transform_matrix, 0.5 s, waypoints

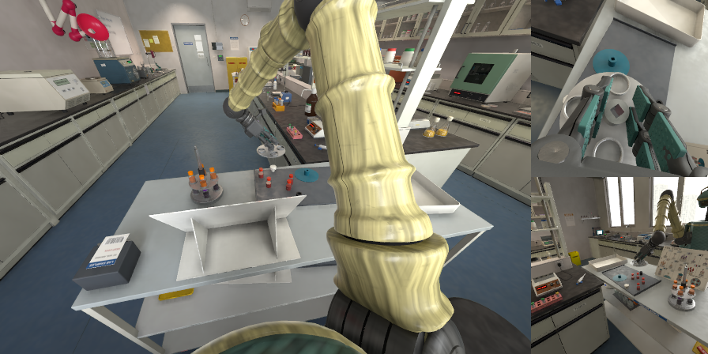R 719 -541 251, -29 -63 -72, -91 42 0, 29. Base. Head -37 36. Camera 120 -53 607, 65 -49 -59, -60 -80 0
matrix: -0.304 -0.907 -0.290 0.719 -0.654 0.420 -0.629 -0.541 0.692 -0.002 -0.721 0.251; gripper: 0.029
base: 0.000 0.000 0.000
head: -0.646 0.627

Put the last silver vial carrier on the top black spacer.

matrix: -0.298 -0.911 -0.285 0.788 -0.658 0.413 -0.630 -0.374 0.692 0.000 -0.722 0.316; gripper: 0.018
